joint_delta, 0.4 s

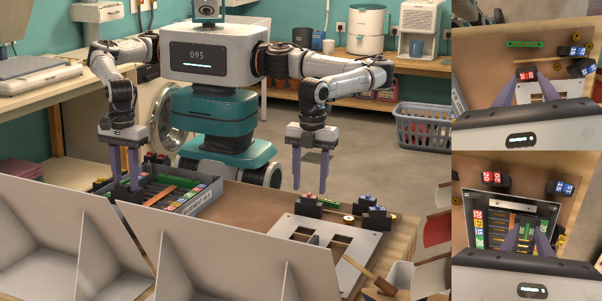R joints 96 -4 -104 47 -75 83 -131, 565 16 92, 0 0 -100, 1 -100 0, 41. L joints 80 88 -79 108 -90 92 -155, 370 465 98, 0 0 -100, -8 100 0, 58. Torso joints 347. Base. Camera 1817 979 749, -83 -44 -34, -46 89 -1

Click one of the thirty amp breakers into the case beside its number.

R477496492495489480499490 L500498500498500500500500
